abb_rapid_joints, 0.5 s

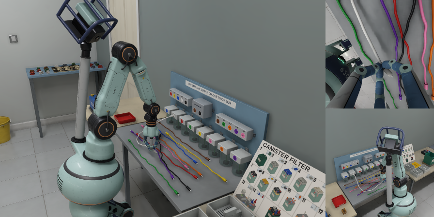R joints -2 6 145 -1 21 56, 239 11 60, -4 0 -100, 60 -80 -2, 0, tips 0 -1 145, 11 9 144, -7 4 143. Torso joints 215. Base. Camera -397 -1257 871, 46 81 -37, 87 -49 0
MoveAbsJ [-2.3,6.1,145.4,-0.9,20.7,55.9], vmax, fine, tool0;
g_MoveTo 0.0;
Set_thumb [0.0,-0.6,145.2];
Set_index [10.8,8.7,144.4];
Set_middle [-6.8,3.8,142.8];
Set_torso [215.1];
Set_base [0.0,0.0,0.0];

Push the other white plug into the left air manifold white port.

MoveAbsJ [-2.7,4.5,144.7,-1.1,23.1,55.5], vmax, fine, tool0;
g_MoveTo 54.9;
Set_thumb [0.0,35.5,109.1];
Set_index [-29.9,-17.1,96.6];
Set_middle [32.0,-18.1,97.1];
Set_base [0.1,0.0,0.0];
